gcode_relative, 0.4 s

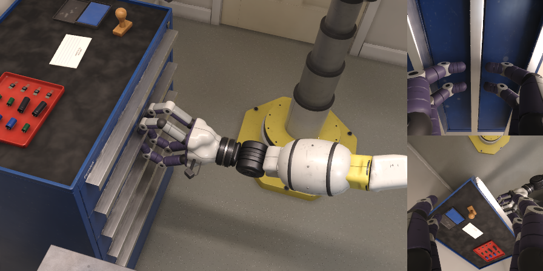R 649 -186 1070, 0 0 -100, -3 100 0, 202, tips 29 -117 235, 29 116 235, -29 116 235, -29 -116 235. L 824 17 710, 63 -78 1, 0 1 100, 46, tips 29 36 211, 29 -35 210, -29 -35 210, -29 36 211. Camera 1182 769 1740, -38 -49 -79, -82 57 5

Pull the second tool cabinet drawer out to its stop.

T1 G91 G1 X0.0 Y-0.2 Z0.0
T2 G91 G1 X6.4 Y-7.1 Z0.3 A0.0 B0.0 C0.0 S46.1
